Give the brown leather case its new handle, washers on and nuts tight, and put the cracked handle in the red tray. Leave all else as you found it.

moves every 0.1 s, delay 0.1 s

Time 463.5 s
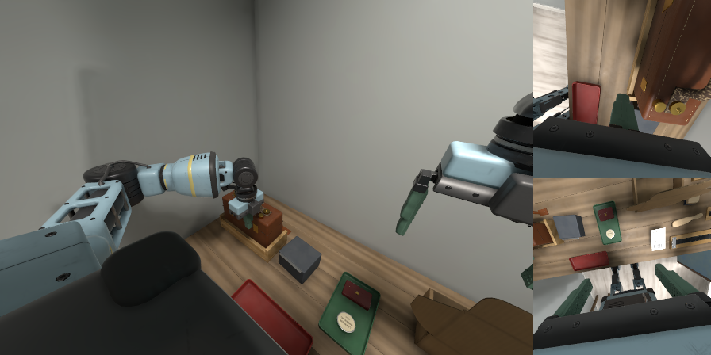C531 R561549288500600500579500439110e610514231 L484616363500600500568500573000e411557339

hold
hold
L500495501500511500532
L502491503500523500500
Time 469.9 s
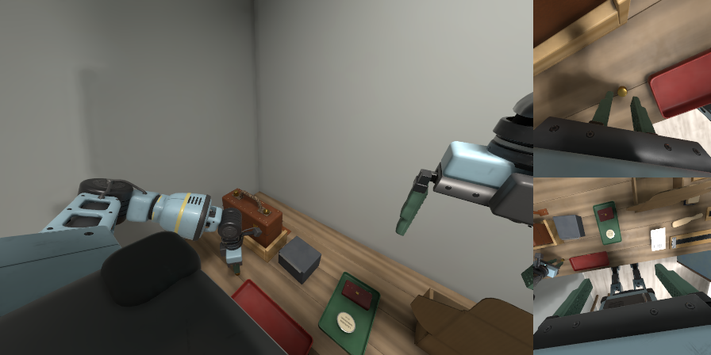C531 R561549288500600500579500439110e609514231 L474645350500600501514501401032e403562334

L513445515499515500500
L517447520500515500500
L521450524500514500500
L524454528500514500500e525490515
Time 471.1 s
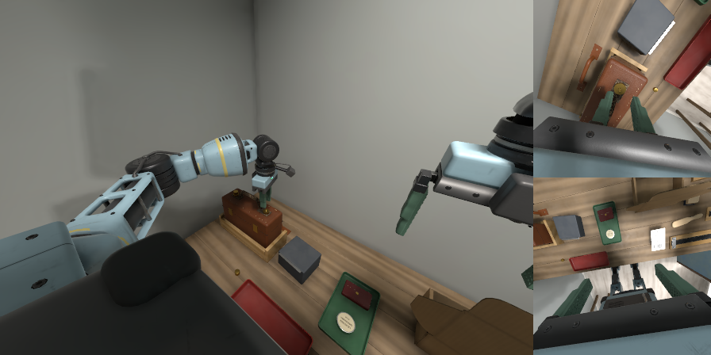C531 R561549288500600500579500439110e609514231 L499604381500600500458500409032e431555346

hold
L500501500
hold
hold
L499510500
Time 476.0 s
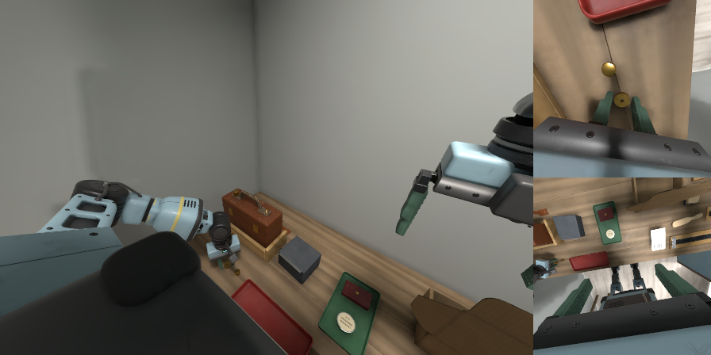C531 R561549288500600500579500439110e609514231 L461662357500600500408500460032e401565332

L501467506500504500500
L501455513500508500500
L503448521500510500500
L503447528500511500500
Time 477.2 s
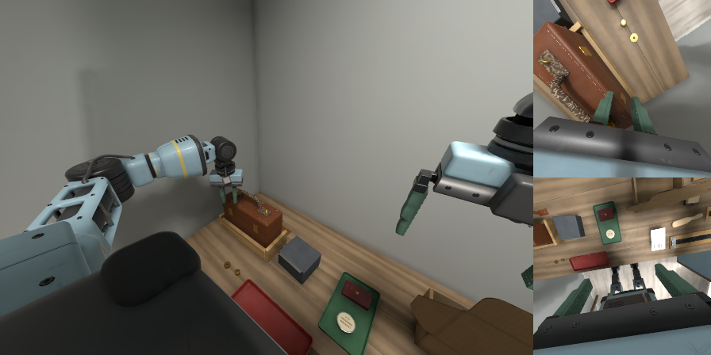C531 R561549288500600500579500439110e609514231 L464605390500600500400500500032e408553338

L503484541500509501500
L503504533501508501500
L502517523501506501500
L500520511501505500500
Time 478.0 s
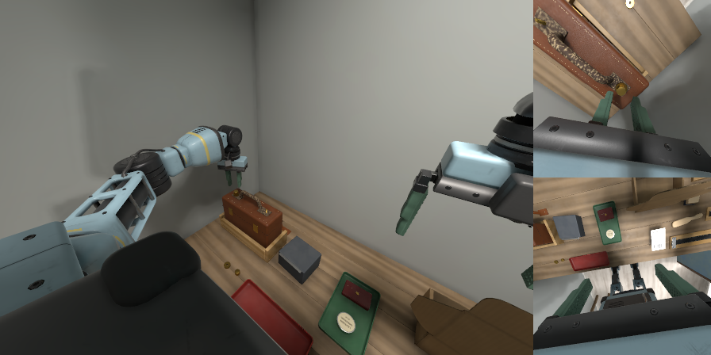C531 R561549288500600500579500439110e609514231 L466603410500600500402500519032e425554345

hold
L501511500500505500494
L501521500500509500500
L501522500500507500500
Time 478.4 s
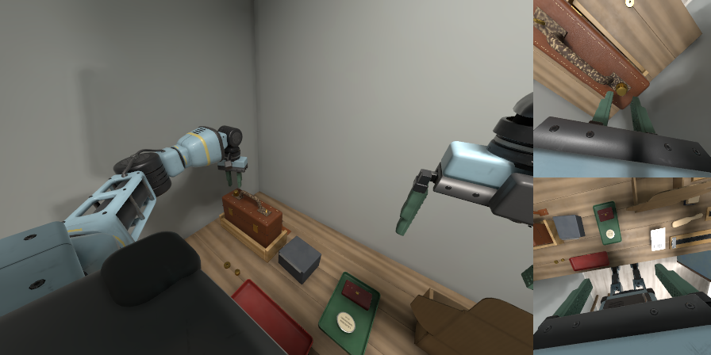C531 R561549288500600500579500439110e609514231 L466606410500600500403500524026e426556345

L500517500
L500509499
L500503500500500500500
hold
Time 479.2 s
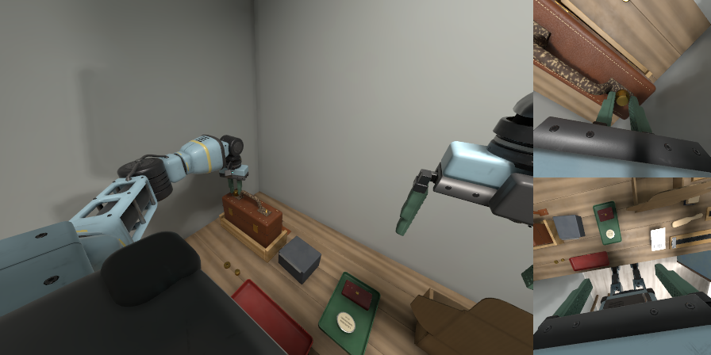C531 R561549288500600500579500439110e609514231 L466613411500600500403500523020e426557345

L500499500500451500500
L500499500500444500500
L500499500500443500500
L500499500500444500500e499498500
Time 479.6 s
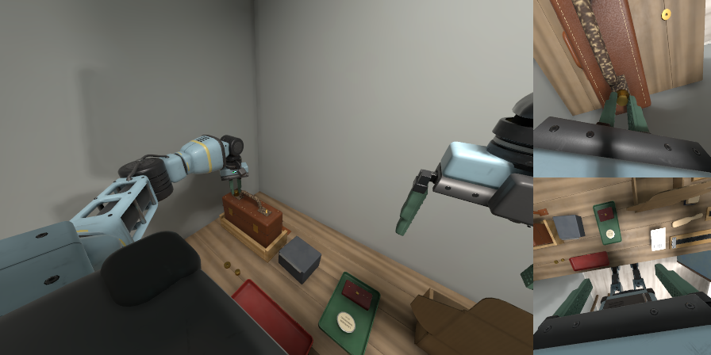C531 R561549288500600500579500439110e609514231 L466613411500600500414500448019e426558345

L500499500501443500500
L500499500501443500500
L500499500500444499500
L500499500501444499500e500498500
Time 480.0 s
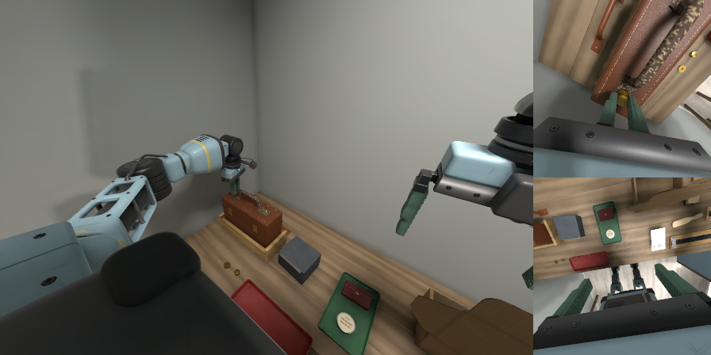C531 R560549288500600500579500439110e609514231 L466612410499600500482500402019e425557345

L500499500501443500500
L500499500500443500500
L500499500500443500500
L500499501500443500500
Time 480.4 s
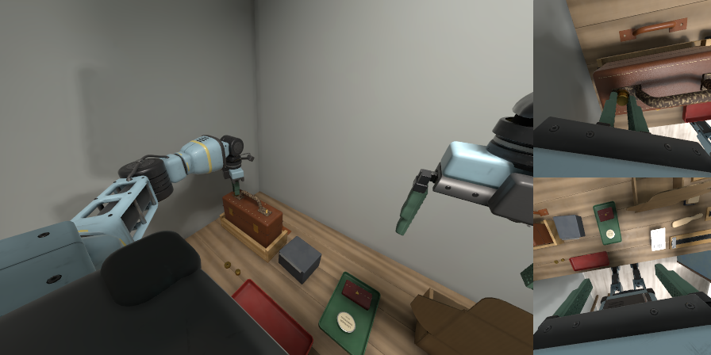C531 R561549288500600500579500439110e609514231 L466613411500600500562500422019e426558345

L500499501500443500500e500498501
L500499500501443500500
L500499500501443500500
L500499500500444500500
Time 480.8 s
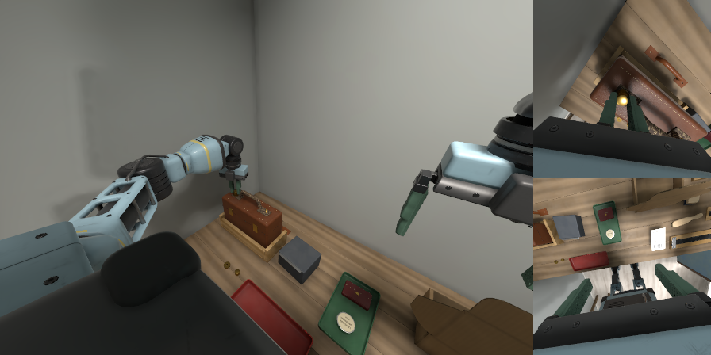C531 R561549288500600500579500439110e609514231 L466612410500600500599500486019e425557345

L500499500500443500500
L500499500500443500500e501498499
L499499500501443500500
L499499500501443500500
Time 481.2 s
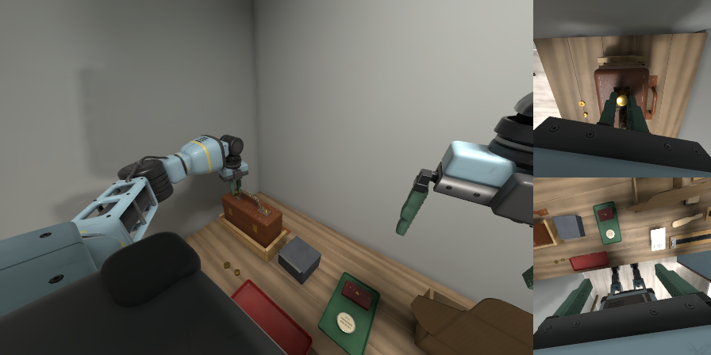C531 R561549288501600500579500439110e609514231 L466612410500600500568501573019e426558345

L499499500501443500500
L499499500500444500500
L499499500501443500500e499499500
L499499500501445500500
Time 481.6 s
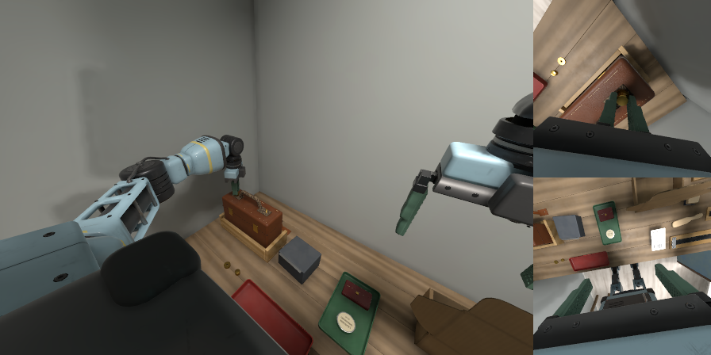C531 R561549288500600500579500439110e609514231 L466612410500600500501500600019e426559345

L499499500500463500500
L500499500500485500500
hold
hold
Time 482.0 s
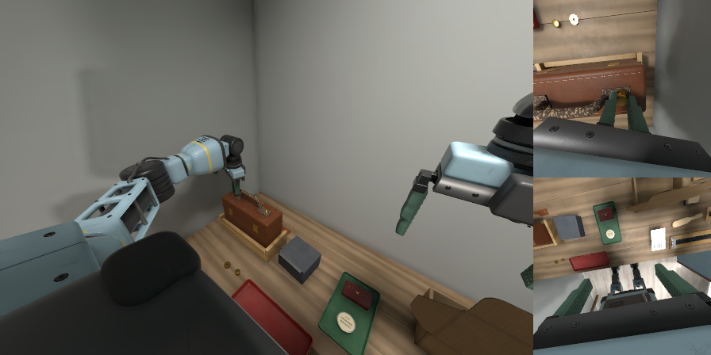C531 R561549288500600500579500439110e609514231 L466612411500600500448500586019e426559345

L499499500500509500510
L499499500500520500507
L500500499500536500500
L501501499500549500500e499497500
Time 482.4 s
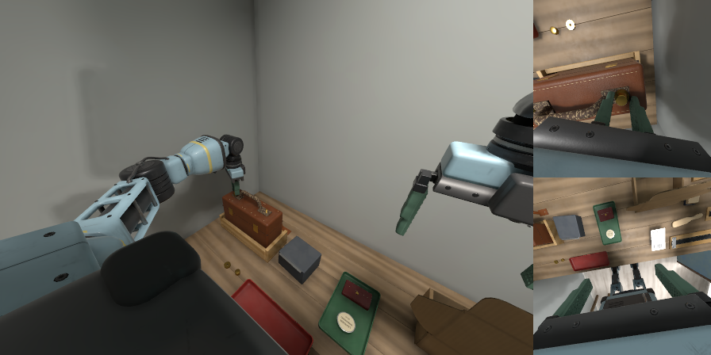C531 R561549288500600500579500439110e609514231 L466612411500600500461500592026e426559345

L500500500500555500500
L500499501500557500500
L500501500500557500500
L500500500500557500500
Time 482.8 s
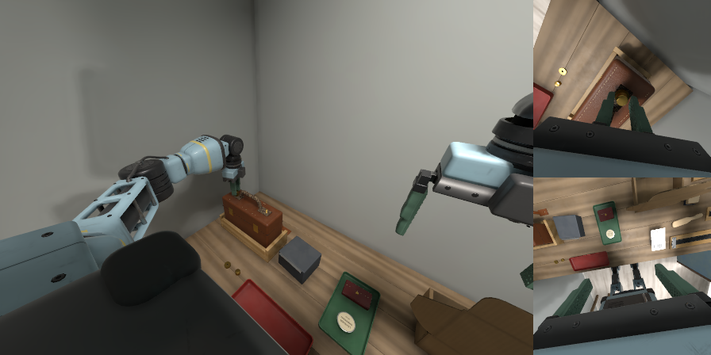C531 R561549288500600500579500439110e609514231 L466612411500600500537500593026e426558345

L500499500500557500500e500497501
L500500500500556501500
L500500500500557501500
L500500500499557500500
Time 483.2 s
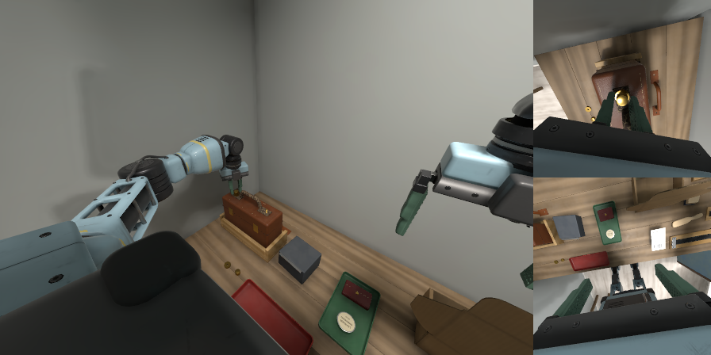C531 R561549288500600500579500439110e609514231 L466612411500600501597500523026e426558345

L500500500499557500500
L500500500500557500500e499497501
L501500500500557500500
L500499500500556500500
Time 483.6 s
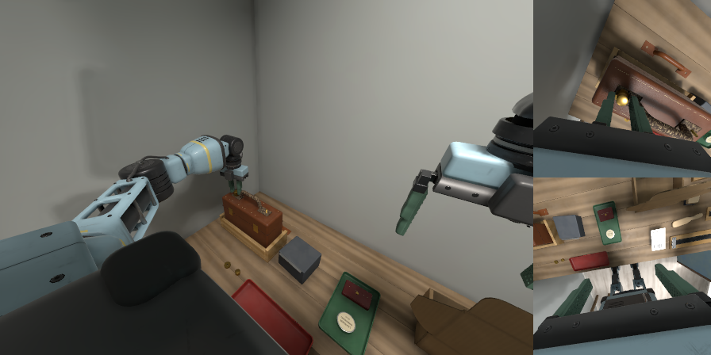C531 R561549288500600500579500439110e609514231 L466612410500600500581500441026e426557345

L500499500500557500500
L500500500500557500500
L500500500500557500500e500497500
L500500500500557501500
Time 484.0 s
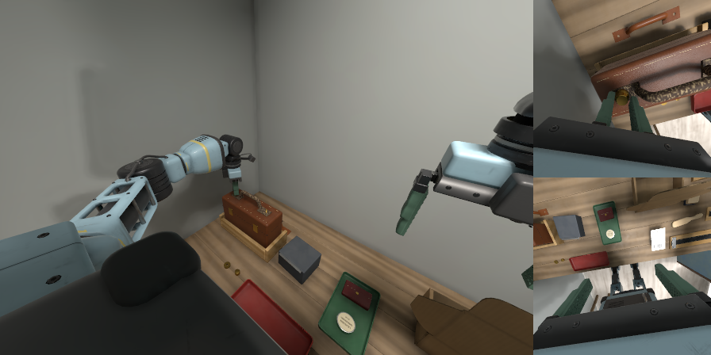C531 R561549288500600500579500439110e609514231 L466612410500600500519500402026e426558345

L500500500500557500500
L500501500500556500500
L500500500500556500500
L500499500500557500500e500497500
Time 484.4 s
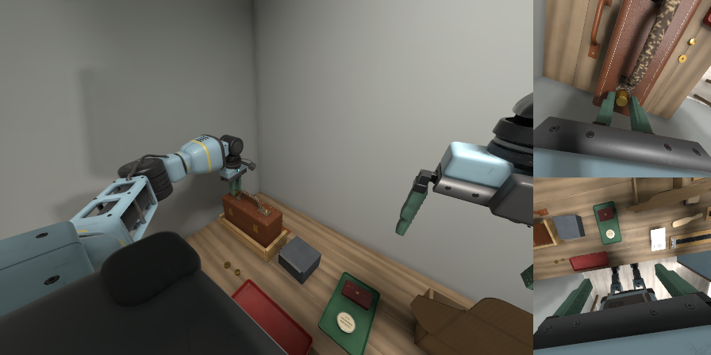C531 R561549288500600500579500439110e609514231 L466612411500600500431500428026e426557345

L500500500500557500500
L500500500500557500500
L500501500500555500500
L500500500500537500500
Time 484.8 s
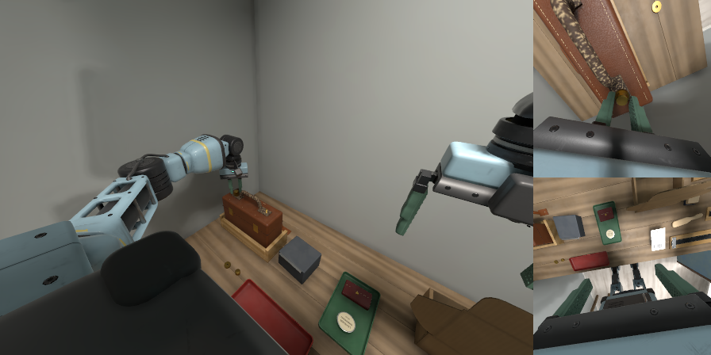C531 R561549288500600500579500439110e609514231 L466612411500600500400500505026e426557345

L500500500500515500500
hold
hold
L500500500500491500474
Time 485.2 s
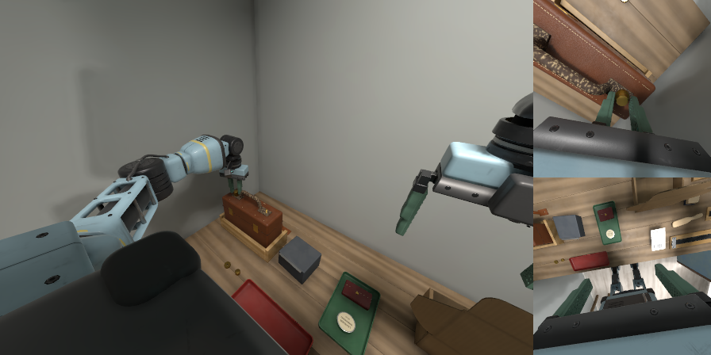C531 R561549288500600500579500439110e609514231 L466612411500600500404500528026e426557345

L500500500500480500500
L500500500500465500500e499497500
L500499500500451500500
L500499500500445500500
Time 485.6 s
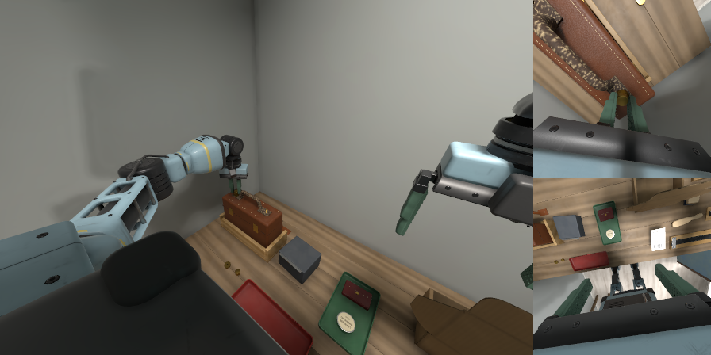C531 R561549288500600500579500439110e609514231 L466612410500600500401500488019e426557345

L500499500501443500500
L500499500501443500500
L500499500500443500500e500498500
L500499500500443500500
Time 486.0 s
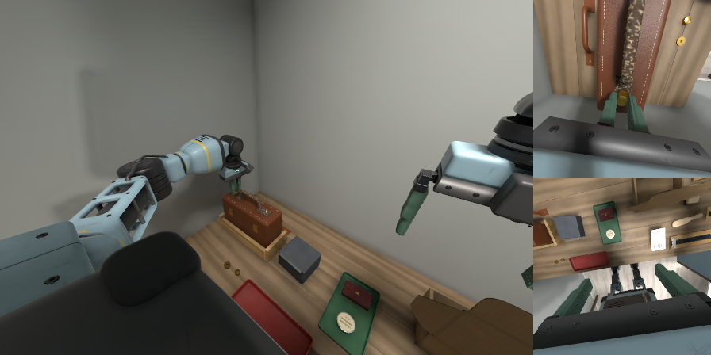C531 R561549288500600500579500439110e609514231 L466612410500600500443500418019e426557345

L500499500500443500500
L500499500500443499500
L500499500501443499500
L500499500501443500500e500498500
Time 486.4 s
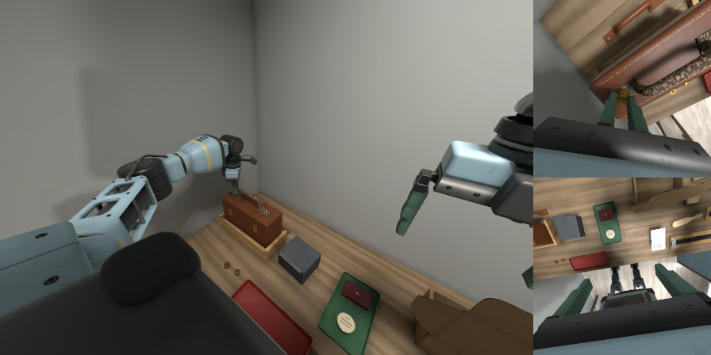C531 R561549288500600500579500439110e609514231 L466612410500600500514500401019e425557345

L500499500500444500500
L500499500500443500500
L500499500500443500500
L500499500500443500500e499499500
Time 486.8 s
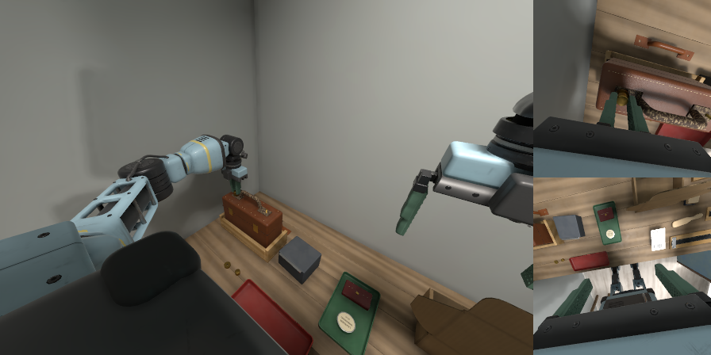C531 R561549288500600500579500439110e609514231 L466612411500600500584500446019e426558345

L500499500500443500500
L500499500501443500500
L500499500501443500500
L500499500500444499500e500499500
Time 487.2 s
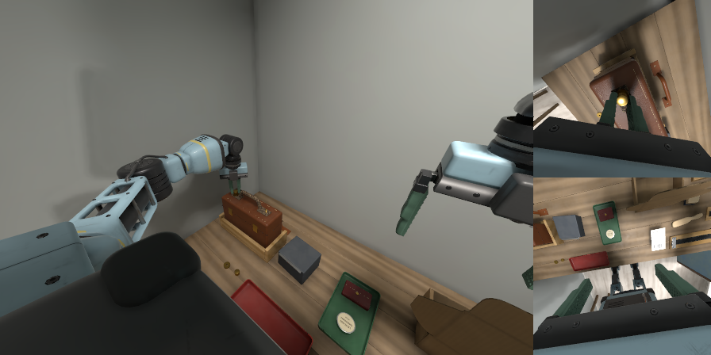C531 R560549288500600500579500439110e609514231 L466612410500600500596500528019e425558345

L500499500500444499500
L500499500501443500500
L500499500501443500500
L500499500500443500500e500499500
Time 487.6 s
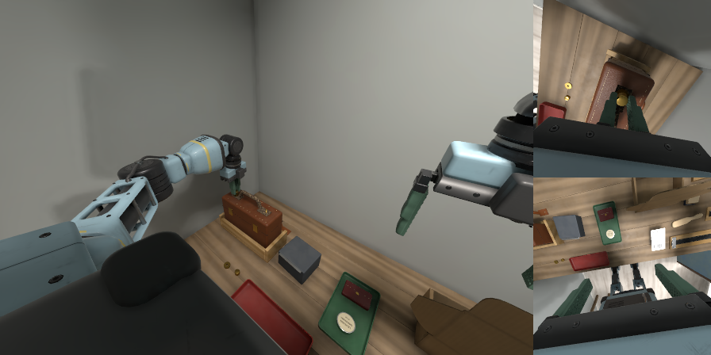C531 R561549288500600500579500439110e609514231 L466612410500600500542500591019e426558345

L500499500500443499500
L500499500501445500500
L500499500501463500500
L500499500500485500500
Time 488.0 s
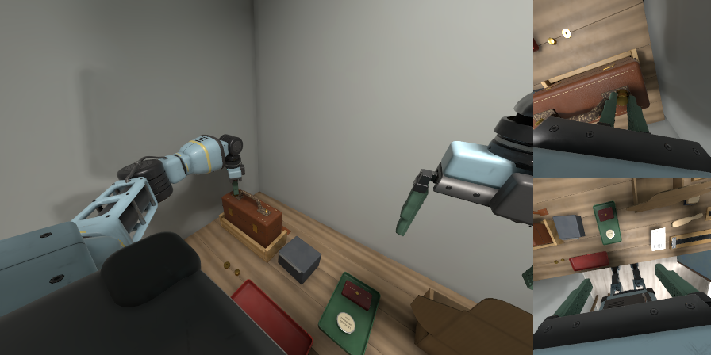C531 R560549288500600500579500439110e609514231 L466612410500600500453500588019e425558344

hold
hold
hold
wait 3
L500498500500509500510
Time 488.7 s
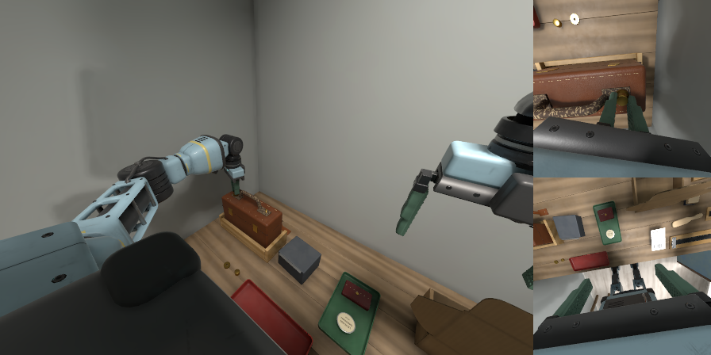C531 R560549288500600500579500439110e609514231 L466612410500600500448500585019e425559345

L500498500500520500507
L500498500500535500500
L500501500500549500500e500497500
L500501500500556500500
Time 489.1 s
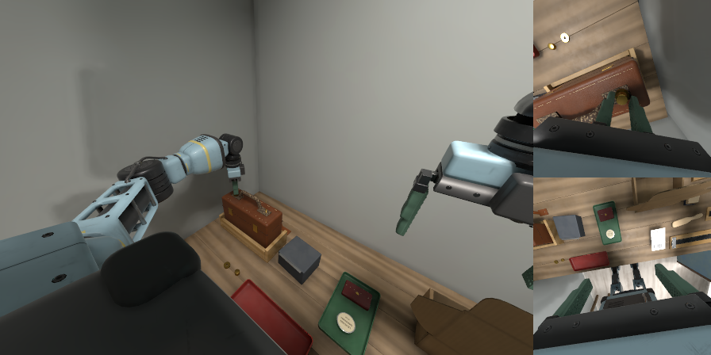C531 R561549288500600500579500439110e609514231 L466611410500600500485500599026e425558345

L499500500500557500500
L500501499500557501500
L500500500500557501500
L500500500500556500500e500496501
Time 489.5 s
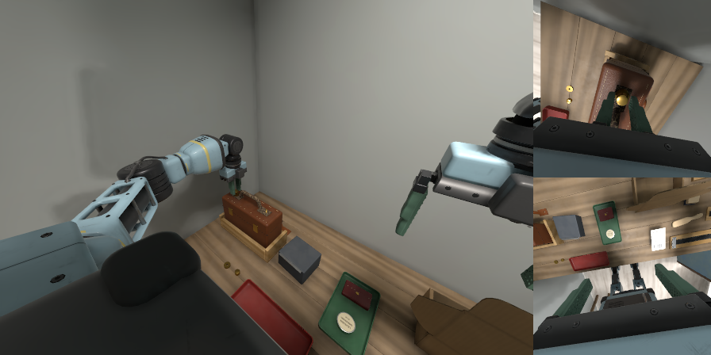C531 R561549288500600500579500439110e609514231 L466611410500600500573500569026e425558345

L500500500499556500500
L500499500500556500500
L501500500500557500500
L500500500500557501500
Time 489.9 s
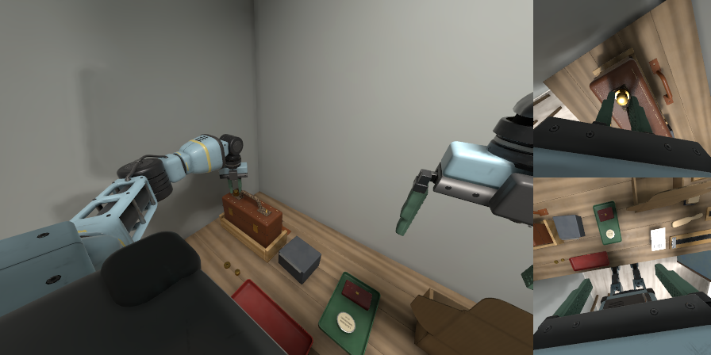C531 R561549288500600500579500439110e609514231 L466612410500600500600500491026e425558345

L500500500500557501500
L500500500500557500500e500497500
L500500500500557500500
L500499500500557500500
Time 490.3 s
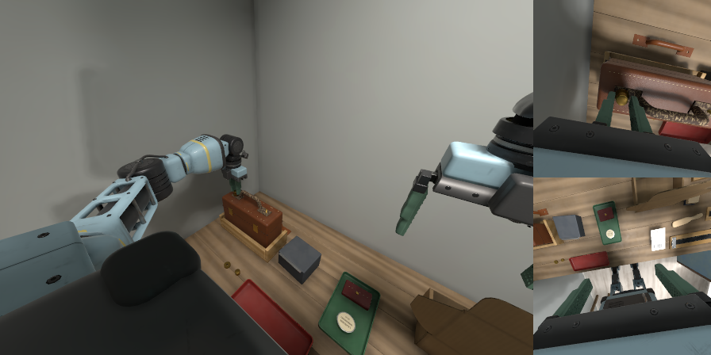C531 R561549288500600500579500439110e609514231 L466612411500600500567500426026e426557345

L500501500500557501500
L500500500500556501500
L500500500499556500500e500497501
L500500500499557500500
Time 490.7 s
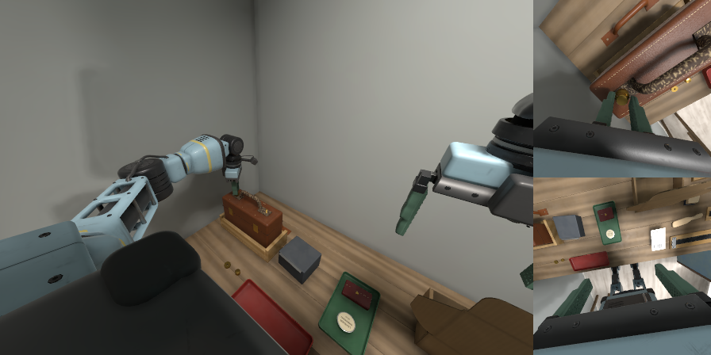C531 R561549288500600500579500439110e609514231 L466612410500600500477500403026e426557345

L500499500500557500500
L500498500500557500500
L499500500500556500500
L500501500500556500500e500497500
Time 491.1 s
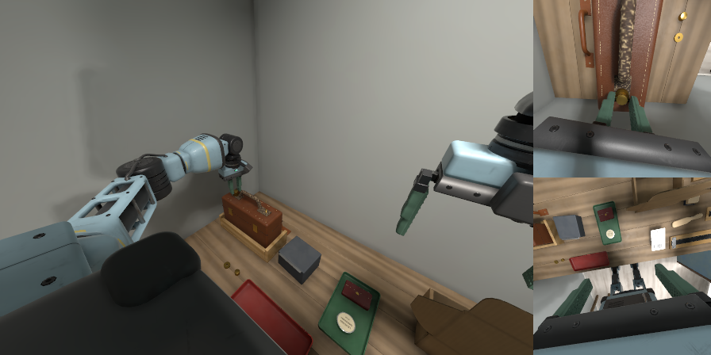C531 R561549288500600500579500439110e609514231 L466611410500600500417500444026e425557345

L500501500500557500500
L500500500500555500500
L500500500500538500500
L500499500500515500500
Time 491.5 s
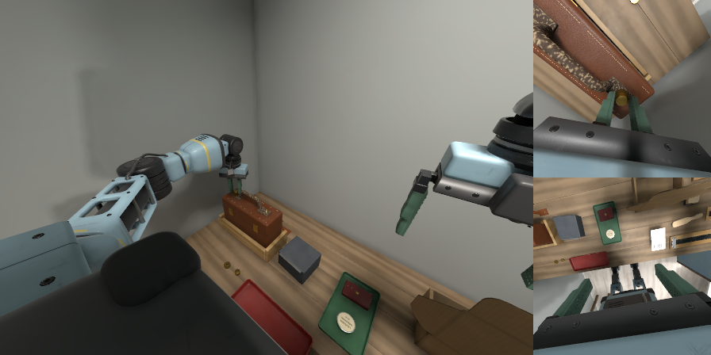C531 R561549288500600500579500439110e609514231 L466612410500600500402500521026e425556345

L500500500
hold
hold
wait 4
L500501500500492500474
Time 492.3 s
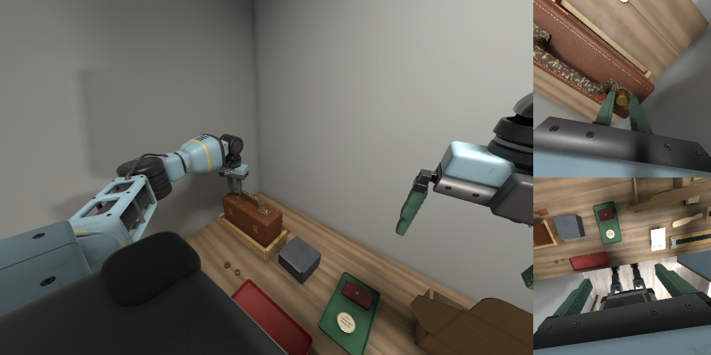C531 R561549288500600500579500439110e609514231 L466612410500600500404500527026e425556345

L500501501500480500500
L500500501500464500500
L500500501501451500500e499498500
L500500501501445500500
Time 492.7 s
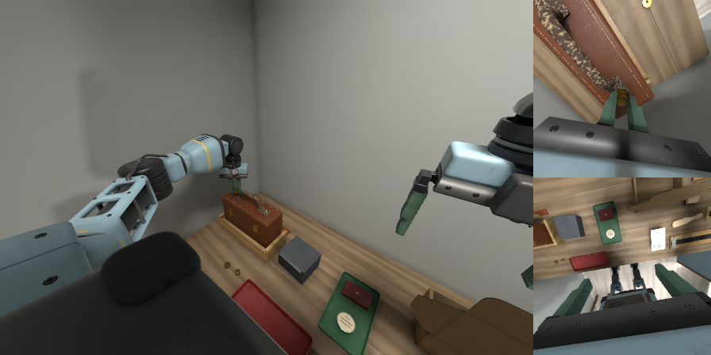C531 R561549288500600500579500439110e609514231 L466612410500600500401500488019e426557345

L500500501500443500500
L500500501500443500500
L500500500500443500500
L500500500501443500500e499498500
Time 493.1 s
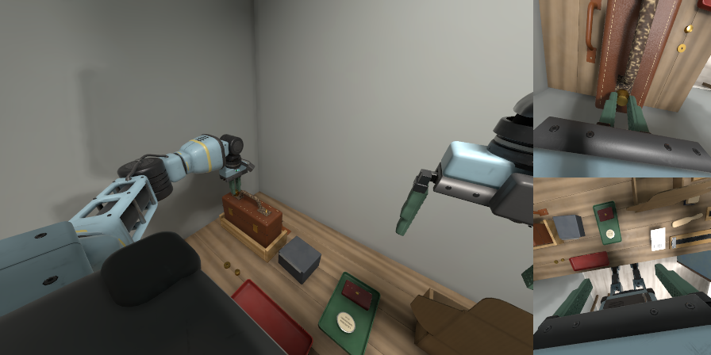C531 R561549288500600500579500439110e609514231 L466612410500600500443500418019e426557345

L500500500501443500500
L500500500501443499500
L500500500500443499500
L500500500500444500500
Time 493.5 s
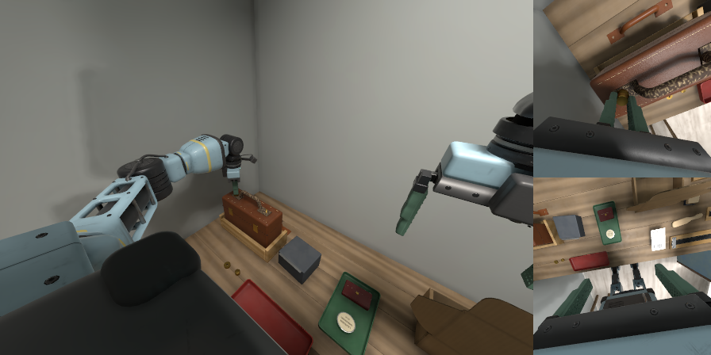C531 R561549288500600500579500439110e609514231 L466612410500600500525500403019e426557345

L500500500500444500500e500498500
L500500500500443500500
L500500500500443500500
L500500500500443500500
